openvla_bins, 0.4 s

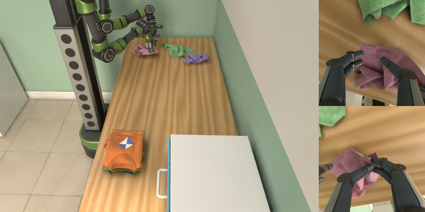R -58 -413 1797, 15 73 66, -22 68 -70, 0, tips 0 -4 141, 12 6 145, -12 7 145. L -44 -499 1915, 4 73 68, 35 63 -69, 38, tips 0 28 145, 12 -27 146, -12 -27 146. Base. Camera 1765, -1 -74 -67

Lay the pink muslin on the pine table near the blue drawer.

128 128 128 128 128 128 0 128 128 128 128 128 128 128 128 128 128 142 140 129 126 130 77 128 128 128 128 128 128 128 128 128 128 128 128
